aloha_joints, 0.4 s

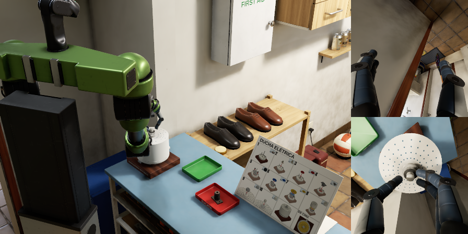R joints -25 29 84 -40 -102 -111, 620 -44 1082, 1 1 -100, -55 83 0, 28, tips 0 -23 145, 12 22 146, -12 21 146. L joints 41 36 77 -30 -114 -46, 532 686 1112, 33 34 -88, -94 6 -33, 126, tips 0 75 145, 12 -74 147, -12 -74 147. Torso joints 772. Base. Camera -994 -765 2129, 82 30 -49, 34 -94 -2
[0.715, 0.635, 1.339, -0.524, -1.988, -0.804, 1.00, 0.000, 0.075, 0.145, 0.012, -0.074, 0.147, -0.012, -0.074, 0.147, -0.437, 0.512, 1.468, -0.702, -1.778, -1.938, 0.22, 0.000, -0.023, 0.145, 0.012, 0.022, 0.146, -0.012, 0.021, 0.146, 0.772, 0.000, 0.000, 0.000]

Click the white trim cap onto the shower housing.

[0.716, 0.634, 1.343, -0.524, -1.990, -0.806, 1.00, 0.000, 0.075, 0.145, 0.012, -0.074, 0.147, -0.012, -0.074, 0.147, -0.447, 0.433, 1.726, -0.752, -1.883, -2.049, 0.48, 0.000, -0.039, 0.145, 0.012, 0.038, 0.146, -0.012, 0.038, 0.146, 0.771, 0.000, 0.000, 0.000]
